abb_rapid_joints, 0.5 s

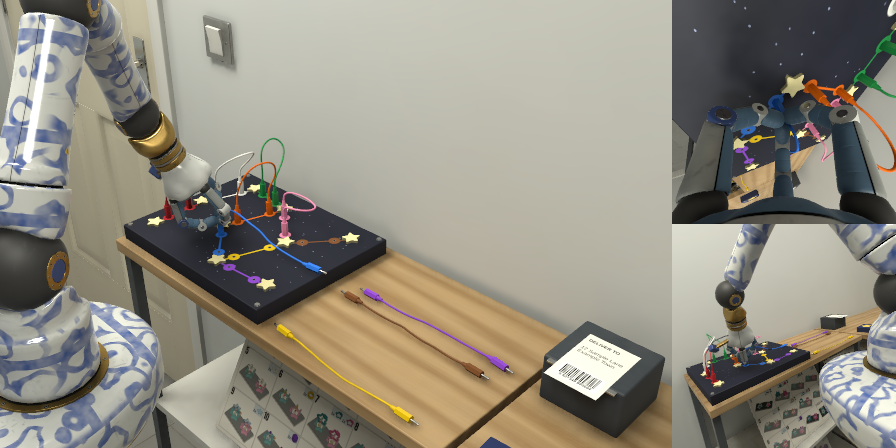R joints -30 28 8 118 -56 35 111, 485 189 57, 42 -21 -88, 79 -39 47, 2, tips 0 -8 130, 9 3 133, -8 3 133. Torso joints 544. Base. Camera -247 -901 788, 59 64 -50, 72 -69 -2
MoveAbsJ [-30.2,27.8,8.1,117.9,-56.5,35.1,110.7], vmax, fine, tool0;
g_MoveTo 1.8;
Set_thumb [0.0,-8.3,130.3];
Set_index [9.1,2.8,133.1];
Set_middle [-8.5,2.7,132.9];
Set_torso [543.8];
Set_base [0.0,0.0,0.0];

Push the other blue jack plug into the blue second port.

MoveAbsJ [-28.9,23.2,12.4,117.4,-49.8,41.5,99.5], vmax, fine, tool0;
g_MoveTo 39.7;
Set_thumb [0.0,-27.9,133.1];
Set_index [24.0,14.7,133.0];
Set_middle [-24.5,14.5,132.9];
Set_base [0.1,0.1,0.0];
